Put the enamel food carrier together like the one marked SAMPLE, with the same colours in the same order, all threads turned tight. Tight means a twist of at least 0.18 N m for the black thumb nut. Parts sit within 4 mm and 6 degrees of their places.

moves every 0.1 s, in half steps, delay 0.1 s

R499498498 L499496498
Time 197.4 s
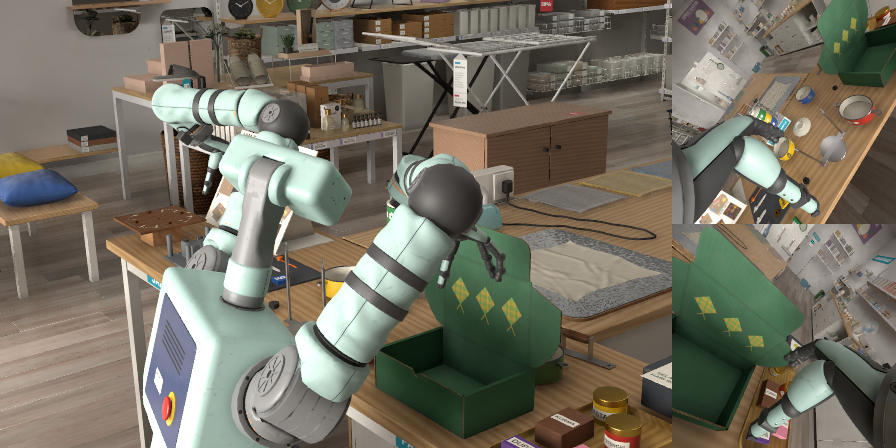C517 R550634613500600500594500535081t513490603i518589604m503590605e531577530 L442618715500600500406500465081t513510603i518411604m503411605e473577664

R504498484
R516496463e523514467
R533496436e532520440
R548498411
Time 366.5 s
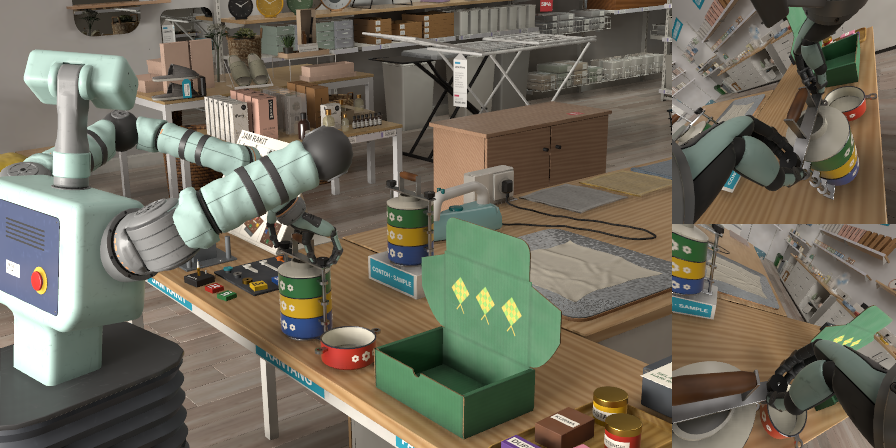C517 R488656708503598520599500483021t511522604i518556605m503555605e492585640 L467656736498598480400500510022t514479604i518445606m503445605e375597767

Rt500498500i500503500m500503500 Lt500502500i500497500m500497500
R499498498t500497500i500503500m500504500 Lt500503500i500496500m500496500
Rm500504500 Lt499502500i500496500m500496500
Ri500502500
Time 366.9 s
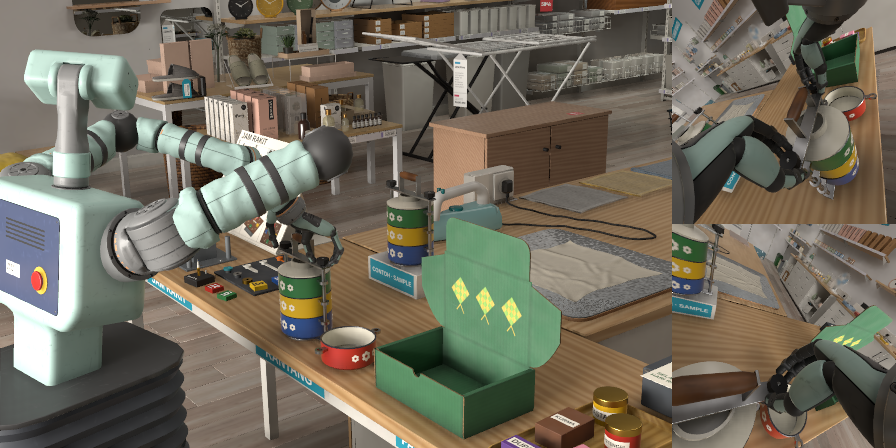C517 R488656708503598520599500483027t512519604i518559605m503558605e492585640 L467656737498598479400500510028t514482604i518441606m503441605e375597767

R499496498500476500500t501499500m500502500 L496496499500476500500
R499498498500444500500t501499500 L494496500500444500500
R497498495500426500500 L495494497500426500500
R500496494502418500500 L495494495500418500500
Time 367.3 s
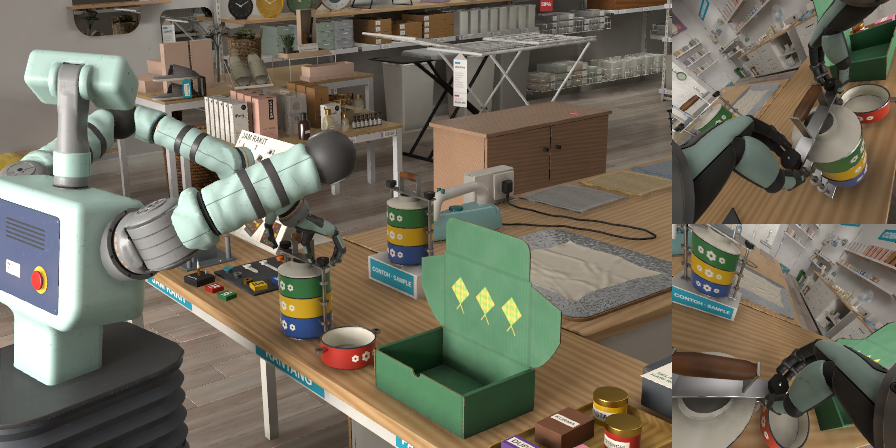C517 R488656708498598520599500511030t513518604i518561605m503561605e494586635 L467656737504598479402500482031t513482604i518439606m503439605e376589764

R501496496502412500500 L497496495502412500500
R502498500500402500500 L500498498502402500500e556454428
R501498502500396502500t500502500i500498500m501498500 L500498500500396500500t500498500i500502500
R500496502501406502500t500504500m501499500 L498498500500404500500t500494499i500505499m500502499
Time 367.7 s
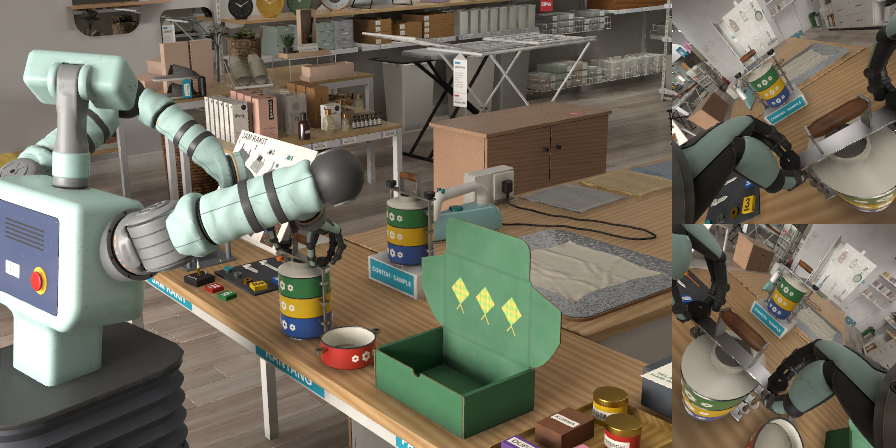C517 R488657707485598512568501573030t513518604i518561605m503561605e496590617 L467656737516598486437499423031t513482604i518439606m503439605e384576751

R501494504504426501500t500502500i500498500m500498500 L499498498502424500500t499497500i500504500m500503500
R499494504504458501500t500504500i499500500m500496500 L497496497502458500500t499496500i500506500m500505500
Rt500503500i500501500 Lt500501500
Rt500503500i500501500m500496500 L496498501t500502500i500505500m500505500
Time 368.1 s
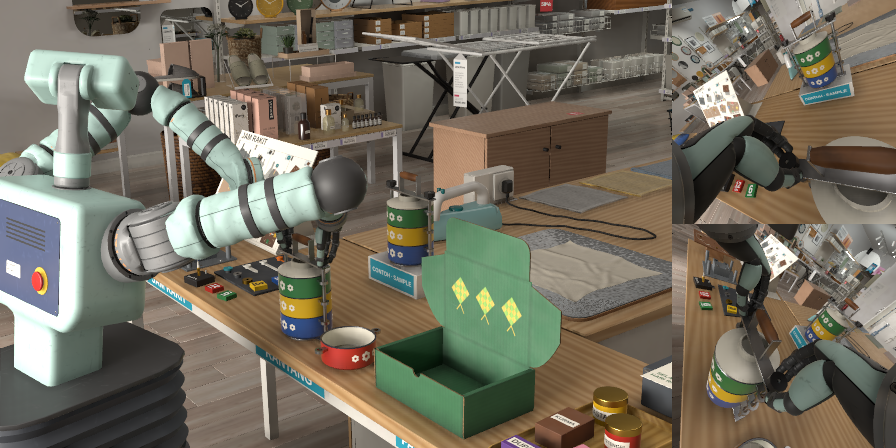C517 R488656707480598506529500596024t513522604i517559605m503558605e497592612 L468656737521598495477500403023t512479604i518445606m503443605e394572737

R496496501t500503500m500496500 Lm500505500
Rt500499500m500498500 Lt500496500i500503499m501500500
Rt501503500i500497500m500501500 Lt501492499i500504498m500500499
Rt501505498i500496499m500500499 Lt500493499i500503499
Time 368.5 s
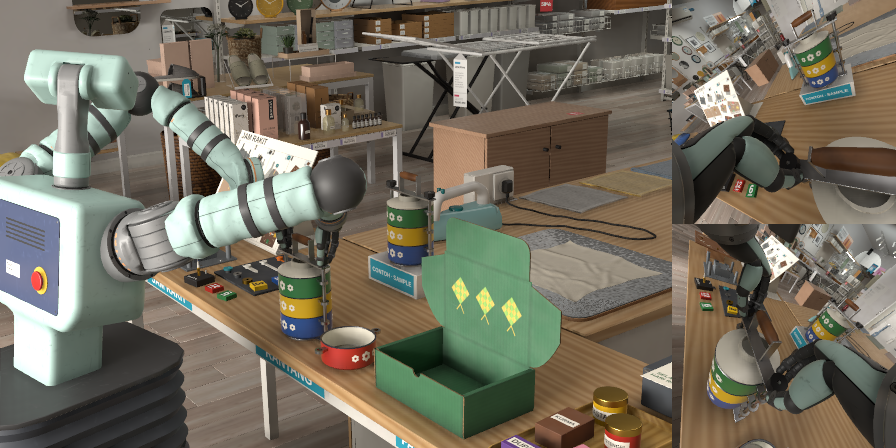C517 R488656707480598506529500596023t513522604i518560605m503555605e497592611 L468656737520598495477500403021t513480604i518448605m503445605e394572737

R496496499500504500500 L496496499500502500500i500504499m500501499
R496496499500520500500t500506499i500497500m500497500 L496496499500518500500t500494499m500502500
R496496499498538500500t500506499i500496500m500497500 L496498499500538500500i499505498m500502499
R494496499498554500500i500496499 L496498501500554500500t501493498i499506498m500504499
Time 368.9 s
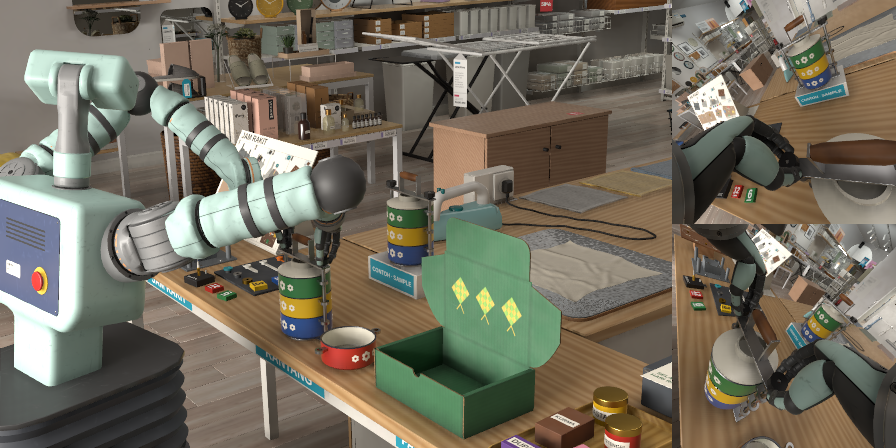C517 R488656707480598508540500592020t513524604i518558605m503556605e496592611 L468656737519598493467500406019t513477604i518447605m503445605e393572738

R494496499500564498500t501506499i500495499m500497499 L495498503500566500500t500493498i499507498
R496496499502570499500t501507499m500496499 L496498501500570500500t499492498i500508498e457526563
R496496499500572500500t502508498i499495499 L496496501498570500500t499490498
R496496499500570500500t502508498i499496499m500497499 L496498501498572500500t498490498
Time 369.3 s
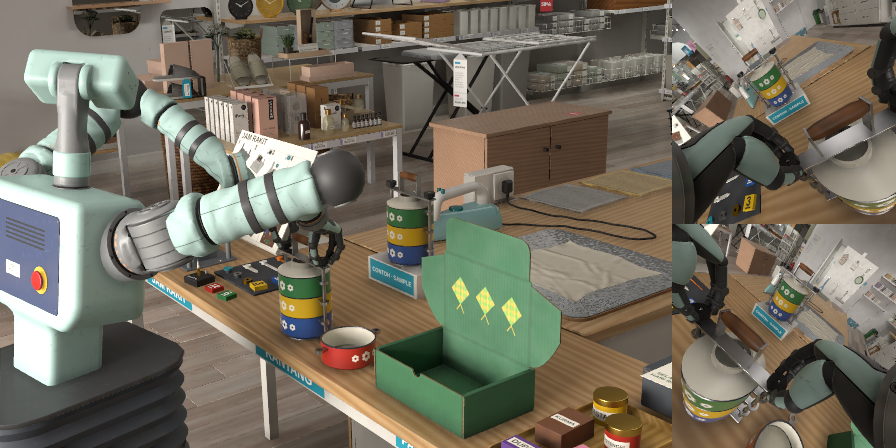C517 R488656707487598517578500562019t512524604i518557605m503555605e496590616 L467656736513598485426500432018t514477604i518448605m503446605e385576751

R496496501500570500500t501507498 L496498501498572500500
R496496499500570500500t501508498 L498498501500570500500m501504499
R496496499498568500500t501509498 L499498504500568498500
R498498500498558500500t501508498 L500496502499558498500
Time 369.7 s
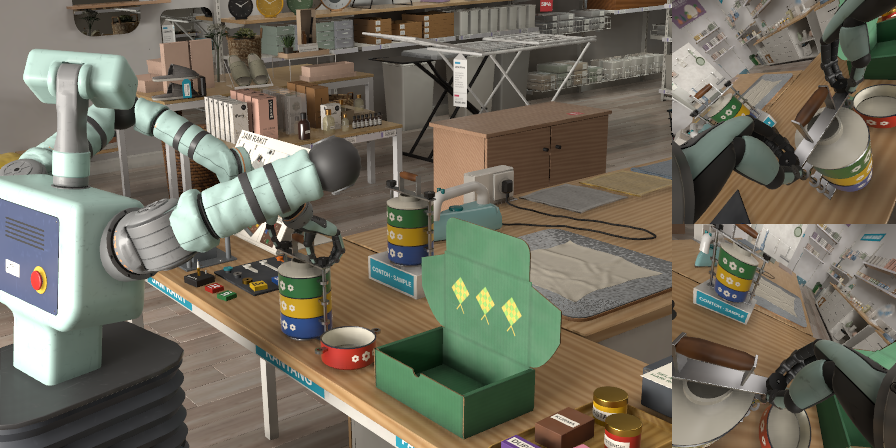C517 R488656707497598521599501513019t513524604i518557605m503554605e495588629 L467656736503598480402499480017t514477605i518448605m503446605e378583761

R498496500498544500500t501505499i500498500m500499500 L500498502498544500500t499493498i499505498m500502499
R500496498498526500500t500502500i500499500 L500498502498528500500t500498500i500502500m500501500
R500498498500512500500t500499500i500501500m500501500 L498498500498514500500t500501500i500499500m500499500
R499498498500506500500t500499500i500502500m500502500 Lt499501500i500499500m500498500
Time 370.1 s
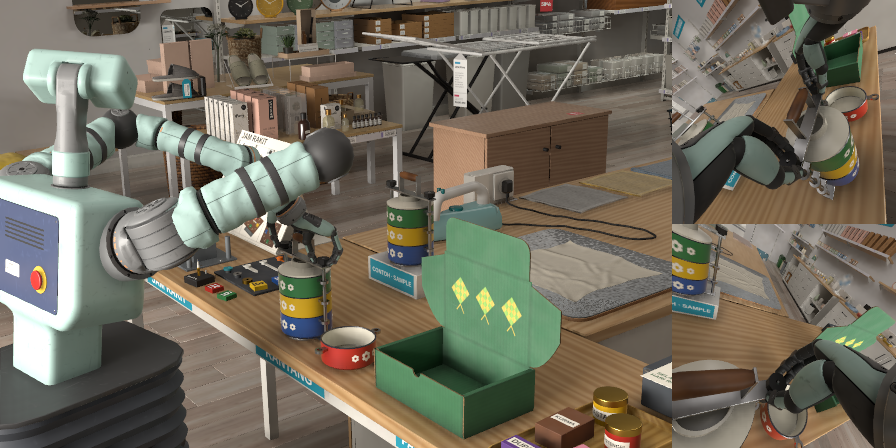C517 R488656707503598521599500485020t512522605i518557605m503554605e493586639 L467656737498598479400500509019t515478605i518447606m504446605e376595766

Rt501499500i500503500m500503500 Lt499502500i500498500m500498500
Rt501498500i500503500m500503500 L498498500500500500500t499502500i500498500m500497500
Rt501497500i500503500m500504500 Lt499505500i500492500m500495500
Ri500501500 Li500494500
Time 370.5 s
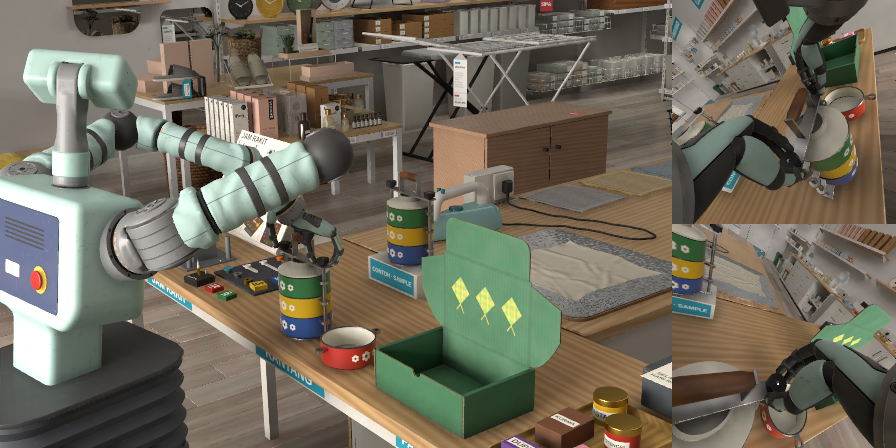C517 R488656707503598520599500483026t513520605i518560605m503557605e493586640 L467656737498598479400500510024t514480605i519445606m504443605e375596767

Rm500503500 L499496498t499502500i499495500
R499496498500496498500t500499500m500502500 L499496498500496500500
R498496500500470498500i500501500 L496496499500470500500
R498496500500438500500 L494496500502440500500t499500500
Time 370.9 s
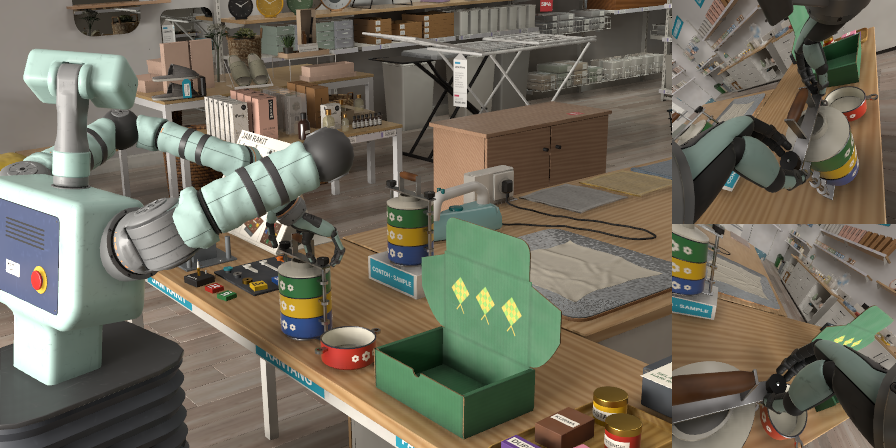C517 R488656708503598521599500487030t513518605i518560605m503561605e493586640 L467656737499598479400500505031t513483605i518439606m504439605e376595766

R499496498500422500500 L493496496502424500500
R501496496500418500500 L495496495500418500500
R502498499500414500500 L497496497500412500500e543452439
R502498500500402502500e505518425 L499498498502402500500
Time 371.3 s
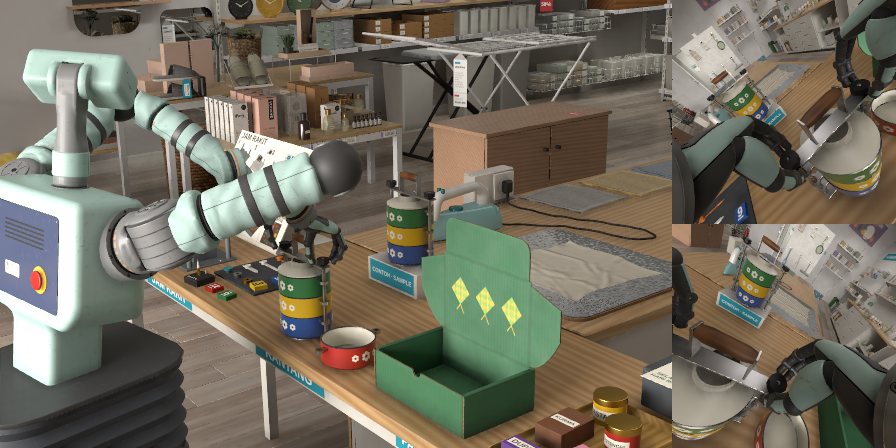C517 R488656707491598518589500545030t513518605i518561605m503561605e496588625 L467656737510598481414499449031t513483605i518439606m504439605e379578757

R500498502500396502500t500502500 L500498500502396500500t500498499i500502499
R500496502501406502500t500506499i500497500m500498500 L499496498502406499500t500493499i500504499m500501500
R501494502504426501500t500504500m500497500 L497496497502426500500t500496500i500504500m500503500
R499494504504460501500t500505500i500495500m500495500 L496496499502460500500t500496500i500504500m500505500
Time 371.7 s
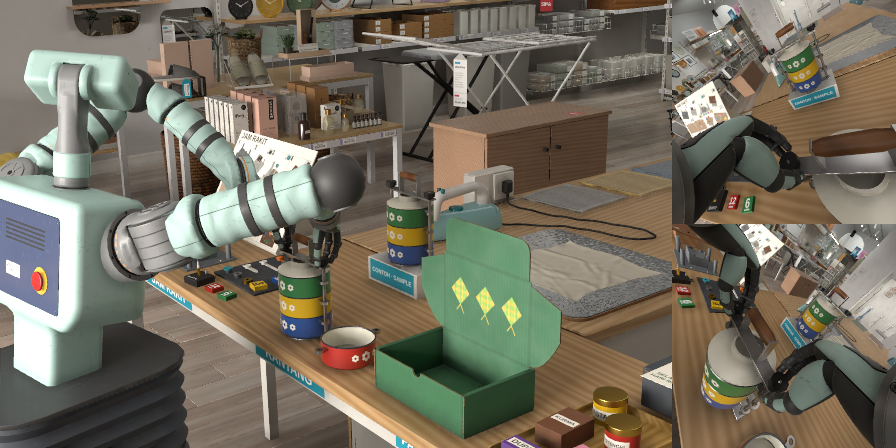C517 R488656707481598506538501593026t513521604i518560605m503560605e496591613 L467656737520598493468500405027t513480604i518441605m504440605e391571739

R497496503t500504500i500495500m500495500 Lt500502500i500503500
R495496503t499500500i500495500m500495500 L496498501t500502500i500505500m500505500
Rt500501500i500499500m500499500 Lm500505500
Rt500506498i500498499 Lt500498500i500499500m500499500
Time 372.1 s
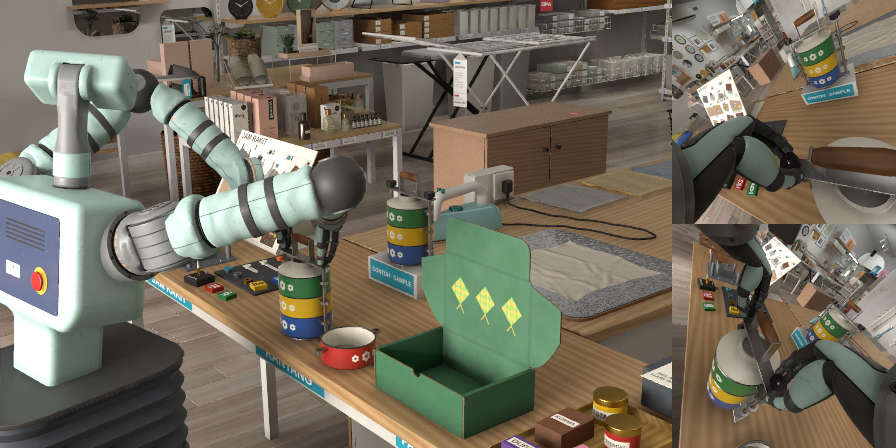C517 R488656708480598505527500596021t512521605i518556606m503555605e497592612 L467656737521598496479500402023t513480604i517446605m504445605e394570734

Rt501511497i500496498m500499499 Lt500493499i500501499m500500499
Rt502513496i500494498m500498498 Lt501489498i500504499m500501499
R498496500500506498500 L496498499500504500500t501490498i500505499m500503499
R498496500500522498500t501511497m501497499 L496498501500520500500t500492498i500505499m500504499
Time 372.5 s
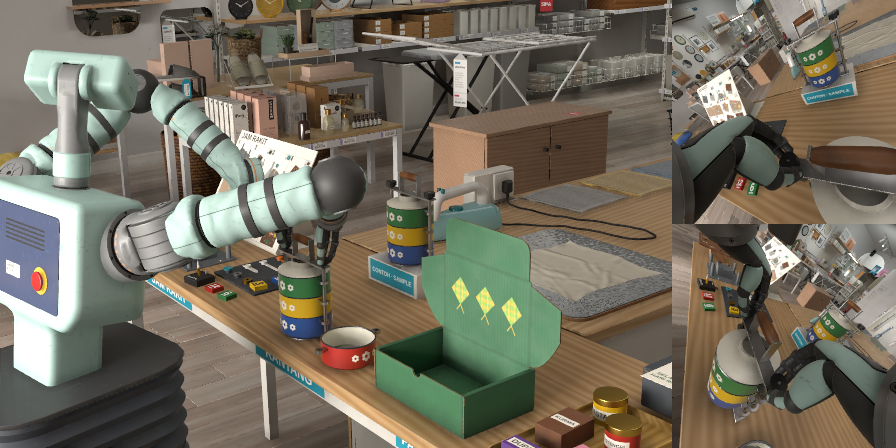C517 R488656708480598506528500596019t513524604i518556605m503555605e497592612 L467656737520598496478500402019t513477604i518446605m503445605e394570734

R496496499500540500500 L496498501500540500500t500492498i500506498e478504536
R494496499500556500500t501510498i499493499 L498498501500556500500t499491498m500504499
R494496499500566500500m500496499 L498498501500568500500t499490498
R496496499500570500500e498486539 L498498501500572500500
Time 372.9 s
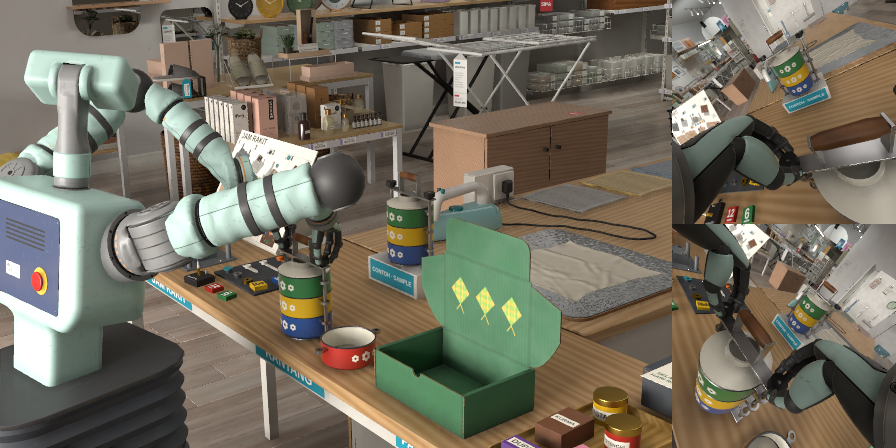C517 R488656707483598512559500581019t513525604i518556605m504556605e496591613 L467656736517598490447500415018t514477604i518447605m503446605e390571741

R496496499500570500500 L498498501498572500500
R496496499500570500500 L498498501498570500500
R496496499500572500500 L498498501500572500500
R497498497500572500500 L498498501500572500500
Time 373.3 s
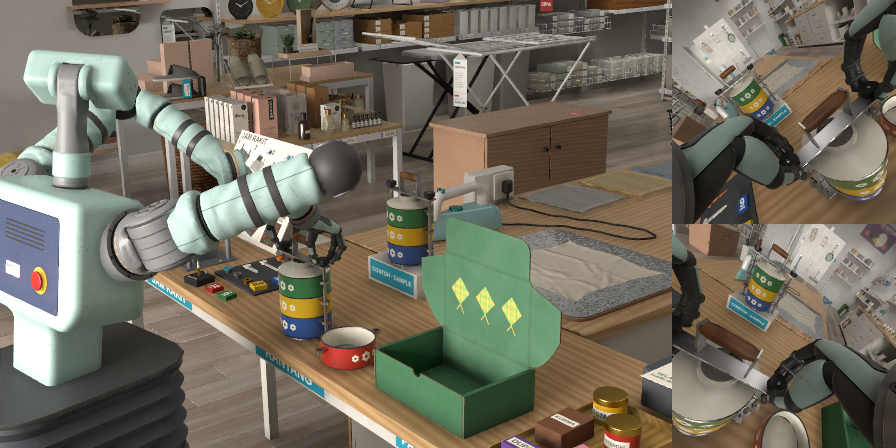C517 R488656708492598519592500539019t513524605i518556606m503555605e496588622 L467656736509598482411499455018t514477604i518447605m503446605e381577755

R496498499500566500500 L500498502499568498500
R498496500498556500500 L500498502499556498500
R499496498498542500500t501507498i499496498m500498499 L500498502500542500500t499494498i499504499m500502499
R499498498498526500500t501502500i500499500m500499500 L500498500500528500500t500499500i500501500m500501500
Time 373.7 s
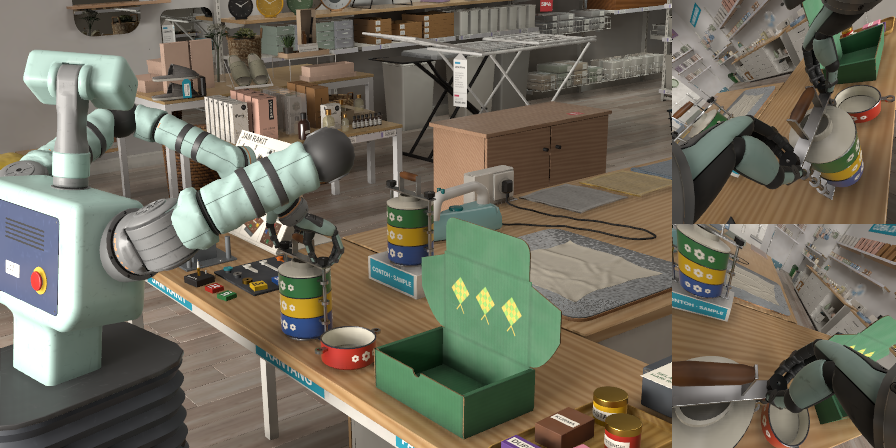C517 R488656708501598521600500493019t513523605i518555606m503555605e493585636 L467656736500598480400500499018t514477605i518447605m503446605e376588764

R500498498500512500500t500499500i500501500m500501500 L499498498500514500500t500501500i500499500m500499500
Ri500502500m500502500 Lt499501500i500499500m500498500
R499496498t500499500i500503500m500503500 Lt499502500i500498500m500497500
Rt501499500i500504500m500504500 Lt499503500i500497500m500497500
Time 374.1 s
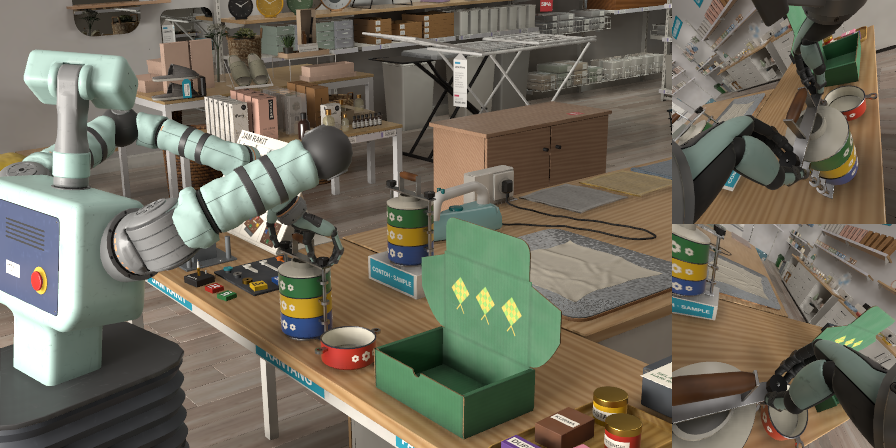C517 R488656708503598521599500485023t512521605i518556605m503556605e492585640 L467656736498598480400500509022t514479605i518445605m503444605e376594766

Rt500496499i500505500m500505500 Lt499504500i500495500m500496500
Rm500503500 Lm500496500
Ri500502500 L498496500i500497500
R499498498500484498500t500499500 L498496500500482500500
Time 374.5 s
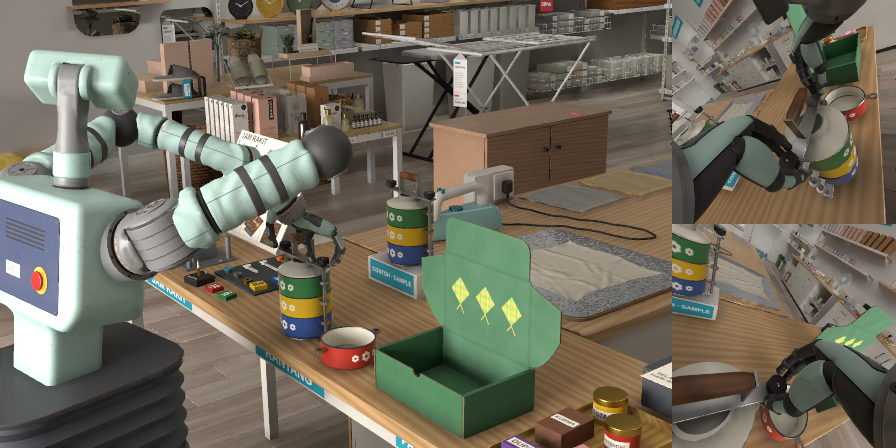C517 R488656708503598521599500485031t513518604i518561605m503561605e492585640 L467656736498598480400499509030t513482605i518440605m503440605e376594766

R499498498500452500500 L496498501500452500500
R497498497500428500500 L494498499500430500500i500499500e522398439
R499498496500422500500 L495496495500422500500
R501496496500422500500 L497494495500420500500e530462454
